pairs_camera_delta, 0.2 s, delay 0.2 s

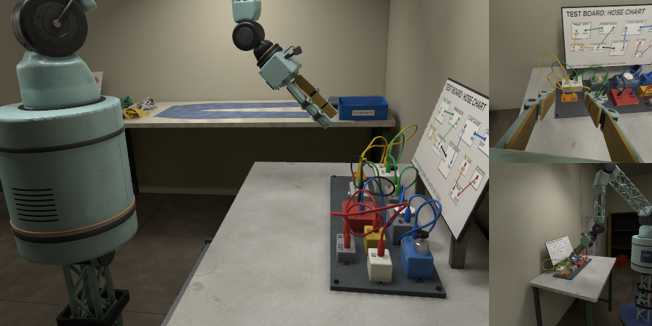R 252 -147 1294, 71 70 5, -34 41 -84, 81. Base. Camera 501, -5 -95 -31

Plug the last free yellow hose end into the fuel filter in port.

position x=-29 y=+12 z=-21 rotation rx=-5.3 ry=-10.1 rz=+1.7
